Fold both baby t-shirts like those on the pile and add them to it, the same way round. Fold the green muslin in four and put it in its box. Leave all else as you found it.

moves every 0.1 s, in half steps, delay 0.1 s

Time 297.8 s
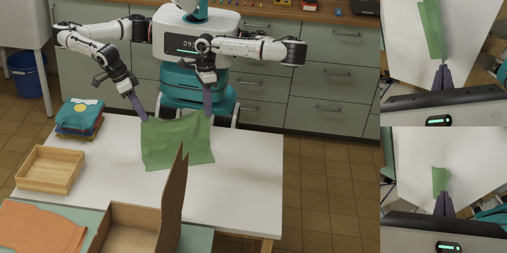C537 R467761610545589490483520597002e389712673 L524764623510598482480519596002e590693615

R493534532513496503500 L493532532511498504500
R494532528511496504500 L494530528511498504500e499512496
R495526522510498502500 L494526521510500502500
R496518517507500502500 L496518517507500502500
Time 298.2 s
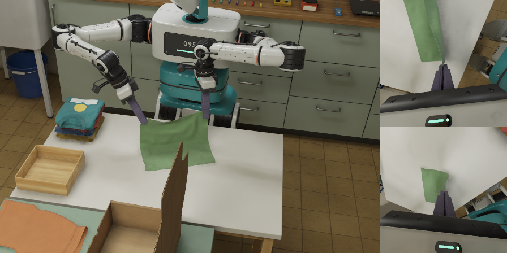C537 R466769617543590499480511597002e388715674 L523771629508599491479511597002e589697613

R498510510 L498510510504500502500
hold
hold
hold
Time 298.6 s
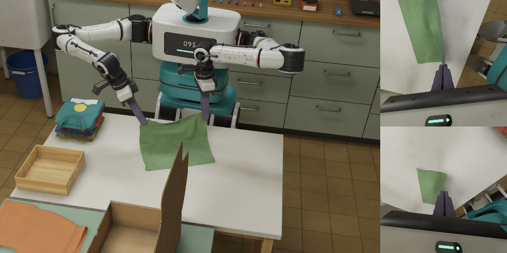C537 R465771619543590500481509598002e387715675 L522773631507600493479508597002e589698613

hold
R501502492503500500500 L501500492503500500500
R502504483507500499500 L502500483508500501500
R502506475511500501500 L502502475511498501500
R503508469513500503500 L504504471514498501500
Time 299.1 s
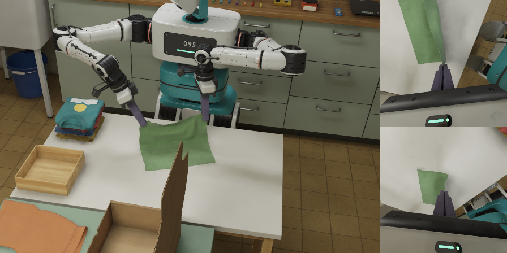C537 R465771616543590504480505598002e389716673 L522773629507600497479504598002e590700613

R503510466511502504500 L506504466514500501500
R506512464510504502500 L506506464514500501500
R508514462510504502500 L506510464514500501500
R508516462507504502500 L508514462514500501500
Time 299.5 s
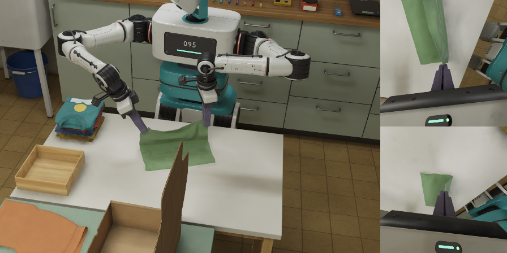C537 R466773609541590511482496598002e395716664 L523774621506599508478493597002e594704613

R509516464504506502500 L509518464511500501500
R508518465504506502500 L510520466511498501500
R506522466505506503500 L508522465508498501500
R506524466504506505500e531502475 L508524465507500502500
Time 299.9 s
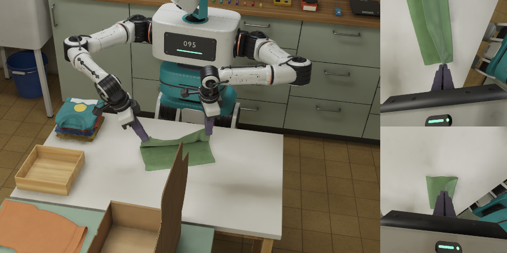C537 R468777601541590514486491599002e402718657 L525778613505598518477483596002e596709612

R507526468504506505500e531504477 L507526468507500502500
R509528470503506503500e531506477 L507528471507500502500
R508534472503504503500 L505532475507500502500
R505534475502504506500 L505534478506500501500
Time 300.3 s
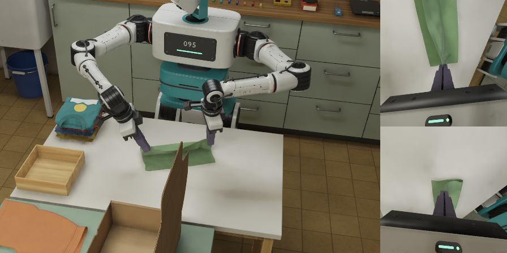C537 R470783594539591515490488599002e409719651 L527784606504597524478477595002e596714612

R503534479502504506500 L503536482504500502500e495512497
R504534483501504504500 L501534486
R504528489 L501528492
R501522494 L502520496500500500500
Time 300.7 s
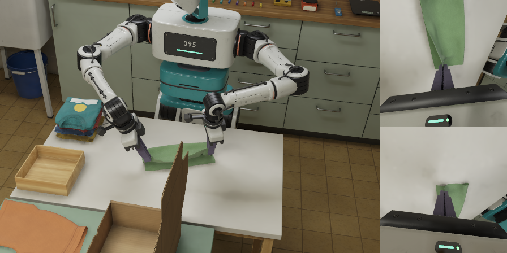C537 R471791590536592516493485599002e415722647 L527792603503596527478475594002e595717611

R500512497498500501500 L500510497
hold
R500498500
hold
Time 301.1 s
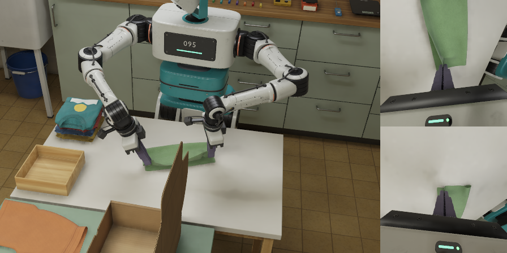C537 R471793589535592515493486599002e416723647 L527794602503596526478475594002e595718611

hold
hold
R500494503 L500492503
R499486508 L501486507
R497476513499498498500 L499478511499500498500
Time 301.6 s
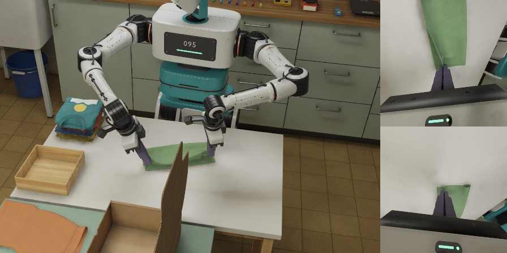C537 R471792590535592515493486599002e416723647 L527792603503596526478475594002e595718611

R496472517 L499474514496500498500
R497472521499496498500 L497472518496500498500
R498472523497496497500 L498472520496500498500
R496472524 L496472524496500498500
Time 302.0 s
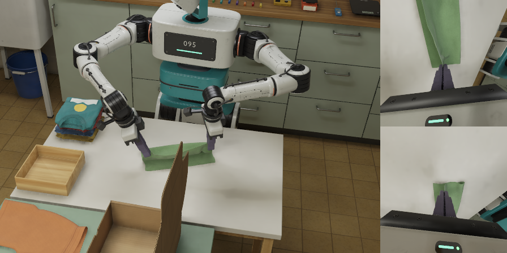C537 R470786593536592515491488599002e411721650 L527787606504597524478478595002e596715611

R493474526500498497500 L495474525496500498500
R493478529499498498500 L494476528493500498500
R493478529497498497500 L493478529493500498500
R493480529497498497500 L493480532493500498500
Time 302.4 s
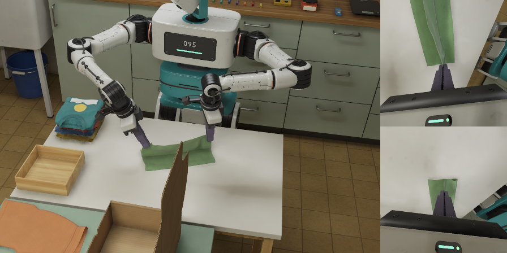C537 R469781599537592513489490599002e405718654 L526781612505598518478483596002e597712612

R493482532497498497500 L491482533493500498500e493480501
R492486535497498497500 L492488535493500498500e490480500
R491490536499498498500 L492490535493502498500e490480500
R491494530497498500500e478490523 L493494532493502498500
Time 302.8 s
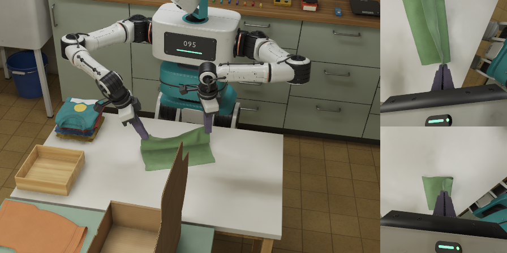C537 R467777607539591512488493599002e399717660 L524778619507599512477489597002e595708612

R495498522 L495498522494500499500
R500510500502500499500 L500510500501498502500
R505522478506500501500 L505520478507498502500
R509524470505502503500 L507524468511500501500
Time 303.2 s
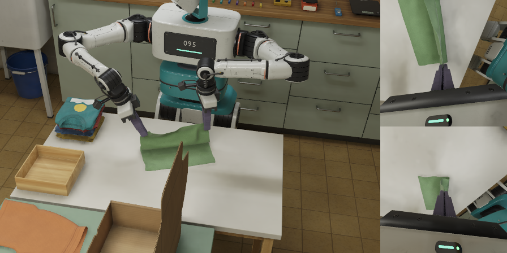C537 R467778609540591512487493599002e396716663 L524779622507599511477491597002e594706612

R509520470503504503500 L507522471511500504500
R507520471503504503500 L506520472511500504500
R507522471503502503500 L507520471510500502500
R506524472503502503500 L506522472508500501500
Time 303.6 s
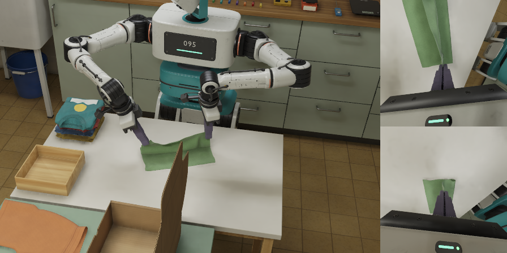C537 R468783602538592514489489599002e402718657 L525783615505598520478482596002e596711612

R504524473504504505500 L505524475507500502500
R505526475504504505500 L507526476507500502500
R507528476503504503500 L507528476507498502500
R507528476501504502500 L505528478
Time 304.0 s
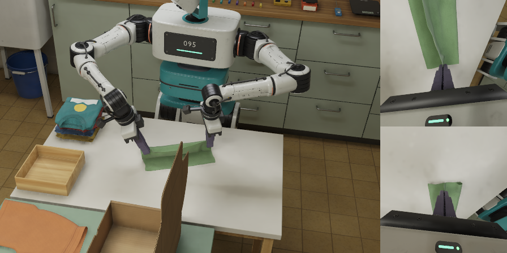C537 R469788597535592516491486599002e408721652 L527789610504597526478476594002e596715611

R505524478 L503526482503500500500
R504520483 L503520485
R503514487 L502514490
R501508494 L502508496
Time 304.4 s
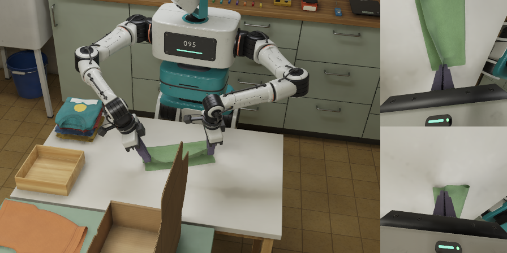C537 R471793592535592516493486599002e413724649 L527794606503596528478474594002e596719611

hold
hold
hold
R500502497500500503500 L500500497496500501500
R500504497497500505510 L499502496491500502510
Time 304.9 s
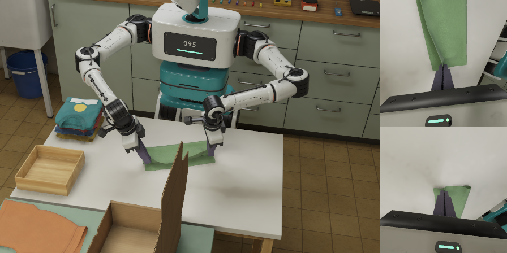C537 R470794592535592516493486599002e413724648 L527795606503596527478474594002e596719611

R502506496496502508506 L501504494488500502506
R501506494496502508512 L501506494486500501512
R501504492494500508500 L501504492484500500500
R502502490492500506522 L502502490486500501517
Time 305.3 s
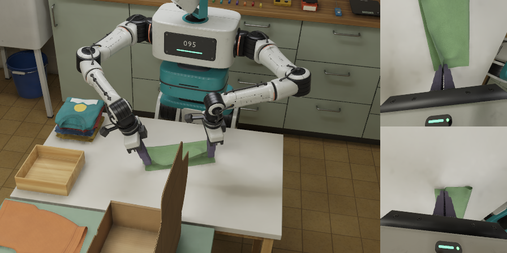C537 R471795591531594513494488599002e414723648 L527796604502598519478482596007e598719612

R502502490494500505500 L501502489487500500500
R502502490495500507526e507488496 L504502489492500499516e501498502
R501500489494502505500e509484495 L502500490492502499500e497488500
R501498489495502504524e505494496 L502500490492502499504
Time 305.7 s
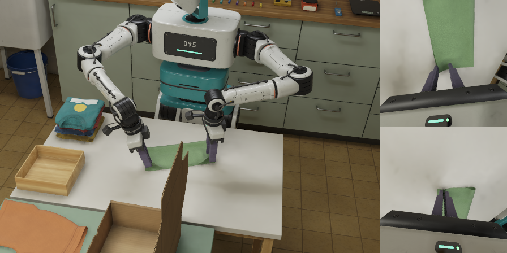C537 R471796589526596509495492600012e415722647 L528796602502600510478491597032e599718612

R501500492495500504500e503498497 L501500492494500499500e497490500
R501504494e503498497 L503502495497498500500e501502502
L502500496497500500500e507506502
R499498498
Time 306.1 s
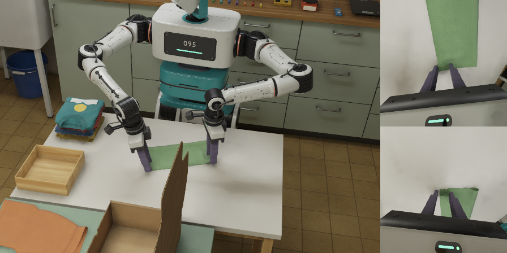C537 R471796587523597506495495600036e416721647 L528796600503600505478495597036e599716612

hold
hold
hold
hold
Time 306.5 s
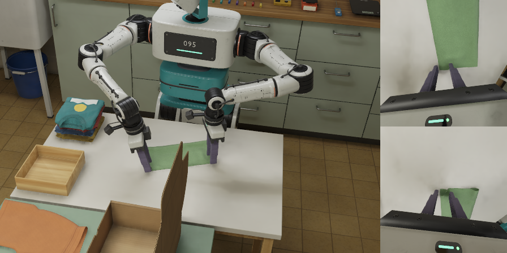C537 R471796587523597506495495600036e416720647 L528796600503600504479496598036e599716612

R502500493498500501500 L502500493498500501500
R503500485497500503503 L504500486
R503500479497500505500 L506500479496500501500
R502500477495500507500 L507500476493500501500
R502494477494498505500 L504494476496502501500
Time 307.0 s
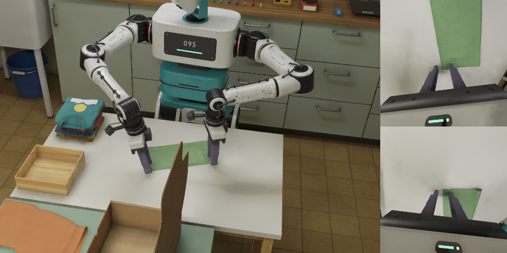C537 R471796584521598504495497600036e419720645 L529796597502600503479498598036e600716613

R502486480493494504497 L499486477497504503500
R504480486494490502500 L496476483498506504500
R504474492494486502496 L497472490500508503500
R503472497493484501500 L496470495500512500500
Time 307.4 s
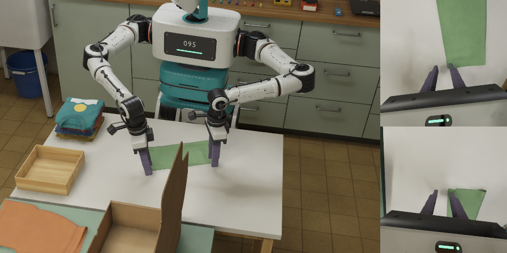C537 R472793580518598501491501600039e422719644 L529793593500600500481500598036e601716613

R503472503493482501500 L492472499500514500500
R501474507494482499500 L490474500500512500500
R502474509494484499500 L491476502500510500500
R502478509496486498500 L491480502500508500500
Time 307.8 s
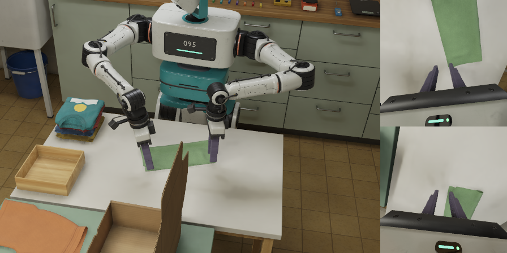C537 R472787580518598498478506597035e420716645 L528787592500600500490500600036e600713613

R501484507497490500500 L493484501500506500500
R501494504 L496492501500504500500
R501498502
L500500500
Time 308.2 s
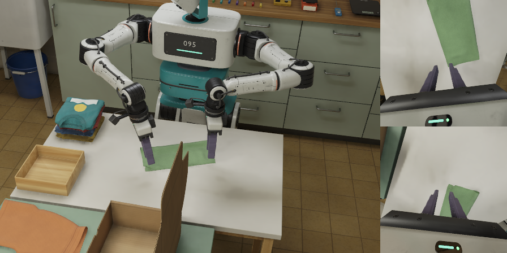C537 R473784582518598497471509595035e418714646 L526784593500600500495500600036e599712613

R500500500
R500500500500498500496
R499500506498494501500 L500500500500504500500
R499500511498488501491 L498498501500510500500e494492499
R497502515497482503500 L497498503500516500500
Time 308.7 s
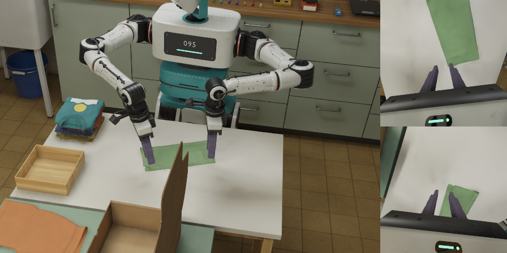C537 R473784582518598497469509595035e418714646 L526784592500600500497500600036e599712613

R495504519497476505494 L497496503500518500500
R497504521497472505500e493494504 L497496505502520499500
R498506520497472505493e491490508 L495496504503524500500
R498506520497470505500 L495498504501524502500
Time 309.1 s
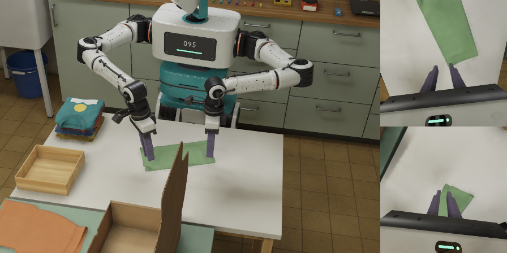C537 R472784586515599497453510588020e416714647 L526783593500600501510499599036e598711613

R501508520497470505497 L497500505501524502497
R502510519498472507500 L495498504501526502500
R504514517499472508500 L495500504501528502500
R507520515500472510500 L495500504501530502500
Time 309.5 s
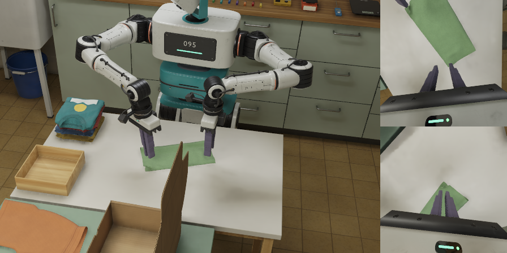C537 R472786590511599497435509575010e415713648 L525782594499600502529498596036e598712612

R509522514502472509497 L495500507503530500497
R509524511502472509500 L495500507503530500500
R506524508501474507500 L494500505503530503500
R503524503499482506500 L494502505503530503500e500498500
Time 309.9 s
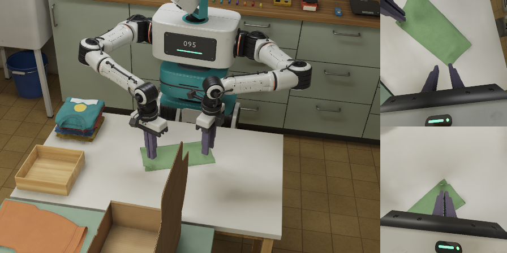C537 R474791593505600500419504559003e418715646 L524782595499600504550497587032e597713612

R500524500499492506500 L495504507503530503500
R496520495 L495506507501530502500
R496516493 L495508507501530502500
R493510488 L494506505501530502500
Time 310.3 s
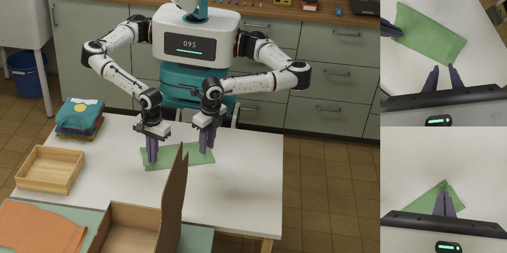C537 R474795593501600500415501552003e420717645 L522783597498600506569497573032e596713612

R490504485 L495504504503530503500
R489502480 L498504504503526503500
R489502480 L500504503501524502500
R489500480 L498504501500520503500
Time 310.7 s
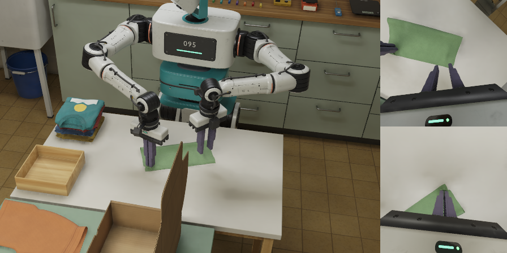C537 R472797590501600500415501552003e421718644 L521784598498600508583497556032e595715611

R490500485498500501500 L497502500500514503500
R495500491
L500500500
hold
